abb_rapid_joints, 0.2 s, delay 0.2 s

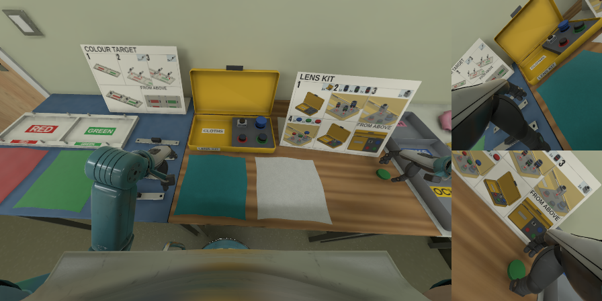R joints 7 89 -36 76 120 -20 -29, 408 -629 41, 1 0 -100, 100 -9 0, 62, tips 15 8 124, 21 85 125, 4 85 126. L joints 7 9 -15 144 -1 -109 17, 370 184 112, -4 0 -100, -100 0 4, 96, tips 15 12 123, 21 -106 124, 4 -106 125. Torso joints 312. Base. Head 0 55. Camera 139 0 556, 57 0 -82, 0 -100 0
T_ROB_R: MoveAbsJ [7.3,89.3,-35.9,76.1,120.0,-19.9,-29.0], vmax, fine, tool0;
T_ROB_R: g_MoveTo 61.8;
T_ROB_R: Set_thumb [14.8,8.4,124.2];
T_ROB_R: Set_index [21.3,84.9,125.3];
T_ROB_R: Set_middle [3.7,85.4,125.7];
T_ROB_L: MoveAbsJ [7.5,8.9,-15.1,143.9,-1.3,-108.6,17.0], vmax, fine, tool0;
T_ROB_L: g_MoveTo 96.0;
T_ROB_L: Set_thumb [15.1,12.0,123.1];
T_ROB_L: Set_index [21.2,-105.7,124.2];
T_ROB_L: Set_middle [4.1,-106.2,125.3];
Set_torso [311.7];
Set_base [0.0,0.0,0.0];
Set_head [-0.1,55.0];

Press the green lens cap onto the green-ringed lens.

T_ROB_R: MoveAbsJ [7.6,87.6,-35.6,74.8,118.2,-20.1,-29.0], vmax, fine, tool0;
T_ROB_R: g_MoveTo 61.9;
T_ROB_R: Set_thumb [15.1,8.8,124.1];
T_ROB_R: Set_index [21.3,85.0,125.3];
T_ROB_R: Set_middle [3.7,85.3,125.7];
Set_base [0.0,-0.2,0.0];
Set_head [0.0,55.0];
